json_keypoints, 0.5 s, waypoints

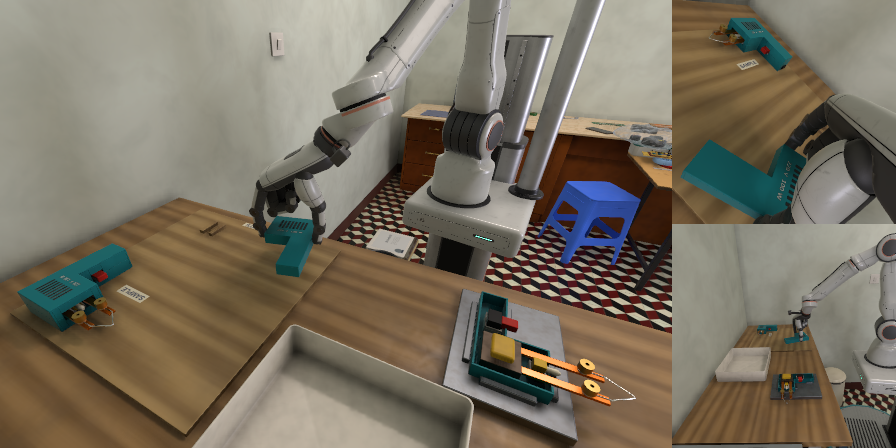R 524 -216 83, 0 -1 -100, 40 -92 1, 63, tips 21 9 177, 21 124 178, 9 64 89, -14 61 80, -31 60 72. Base. Camera 925 174 433, -71 -48 -51, -57 82 0
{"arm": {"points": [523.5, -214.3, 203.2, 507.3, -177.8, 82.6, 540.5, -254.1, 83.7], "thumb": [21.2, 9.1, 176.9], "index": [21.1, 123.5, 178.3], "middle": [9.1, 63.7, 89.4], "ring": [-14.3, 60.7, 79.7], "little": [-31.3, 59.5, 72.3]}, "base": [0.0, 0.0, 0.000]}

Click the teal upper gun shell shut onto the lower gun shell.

{"arm": {"points": [544.2, -159.9, 218.2, 520.9, -136.5, 98.0, 568.8, -184.1, 98.4], "thumb": [22.6, 41.4, 174.0], "index": [23.4, 91.7, 175.3], "middle": [9.2, 64.0, 89.0], "ring": [-14.9, 61.6, 79.3], "little": [-30.9, 59.4, 71.9]}, "base": [0.3, -0.1, 0.000]}
